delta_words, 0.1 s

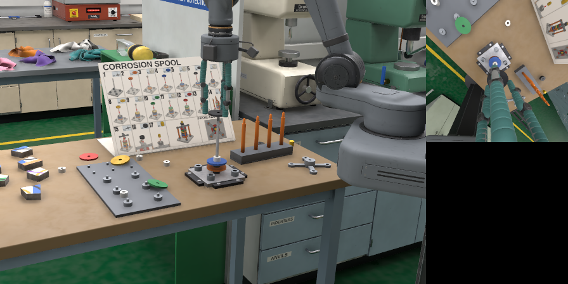R 26 403 1460, 1 100 -1, -57 1 82, 52. Camera 1401, 1 32 95, 100 -3 0

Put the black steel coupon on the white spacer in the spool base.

R right 1 down 7 near 1 close 5
